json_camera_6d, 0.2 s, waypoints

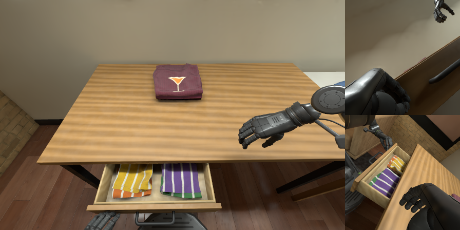R 284 103 484, 0 65 76, -100 0 0, 54, tips 15 12 125, 21 81 125, 4 81 126, -12 81 122, -28 83 109. L -216 389 534, 33 -23 92, -22 92 31, 0, tips 14 -42 124, 21 -52 126, 5 -49 124, -11 -45 119, -27 -51 109. Base. Head 0 46. Camera 1375, 0 -66 -75
{"right": {"position": [0.284, 0.103, 0.484], "rotation": [0.000, 0.757, -0.653, -1.000, 0.002, 0.002], "gripper": 0.054, "thumb": [0.015, 0.012, 0.125], "index": [0.021, 0.081, 0.125], "middle": [0.004, 0.081, 0.126], "ring": [-0.012, 0.081, 0.122], "little": [-0.028, 0.083, 0.109]}, "left": {"position": [-0.216, 0.389, 0.534], "rotation": [0.920, 0.302, -0.251, -0.217, 0.924, 0.314], "gripper": 0.000, "thumb": [0.014, -0.042, 0.124], "index": [0.021, -0.052, 0.126], "middle": [0.005, -0.049, 0.124], "ring": [-0.011, -0.045, 0.119], "little": [-0.027, -0.051, 0.109]}, "base": [0.000, 0.000, 0.000], "head": [0.000, 0.799]}

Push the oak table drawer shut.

{"right": {"position": [0.284, 0.102, 0.484], "rotation": [0.000, 0.757, -0.654, -1.000, 0.002, 0.003], "gripper": 0.054, "thumb": [0.015, 0.012, 0.124], "index": [0.021, 0.081, 0.125], "middle": [0.004, 0.081, 0.125], "ring": [-0.012, 0.081, 0.122], "little": [-0.028, 0.082, 0.109]}, "left": {"position": [-0.215, 0.375, 0.551], "rotation": [0.917, 0.305, -0.259, -0.220, 0.925, 0.310], "gripper": 0.000, "thumb": [0.015, -0.045, 0.122], "index": [0.021, -0.049, 0.125], "middle": [0.004, -0.049, 0.125], "ring": [-0.013, -0.051, 0.122], "little": [-0.028, -0.053, 0.109]}, "base": [0.000, 0.000, 0.000], "head": [0.000, 0.799]}
